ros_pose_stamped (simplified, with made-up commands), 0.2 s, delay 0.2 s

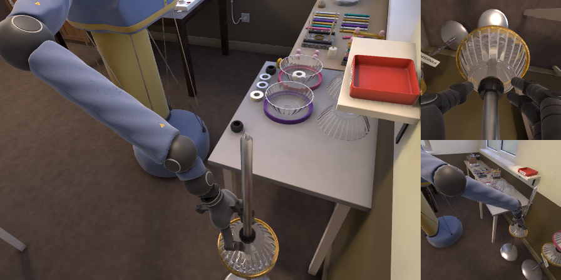R 908 -638 699, 42 11 -90, -25 97 0, 66, tips 0 -44 176, 15 47 178, -15 43 178. Base. Camera 1083 -972 1500, -42 56 -71, 85 51 -10
pose: {position: {x: 0.9078, y: -0.6385, z: 0.6988}, orientation: {x: -0.120, y: 0.968, z: 0.029, w: 0.219}}
gripper: {position: 0.0663}
thumb: {thumb_x: 0.0000, thumb_y: -0.0440, thumb_z: 0.1762}
index: {index_x: 0.0152, index_y: 0.0470, index_z: 0.1780}
middle: {middle_x: -0.0152, middle_y: 0.0426, middle_z: 0.1778}
base: {forward: 0.0000, left: 0.0000, turn_left: 0.000}

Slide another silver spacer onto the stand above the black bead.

pose: {position: {x: 0.8644, y: -0.6476, z: 0.7093}, orientation: {x: -0.120, y: 0.968, z: 0.028, w: 0.220}}
gripper: {position: 0.0666}
thumb: {thumb_x: 0.0000, thumb_y: -0.0443, thumb_z: 0.1762}
index: {index_x: 0.0152, index_y: 0.0436, index_z: 0.1781}
middle: {middle_x: -0.0152, middle_y: 0.0428, middle_z: 0.1778}
base: {forward: 0.0001, left: 0.0001, turn_left: 0.000}
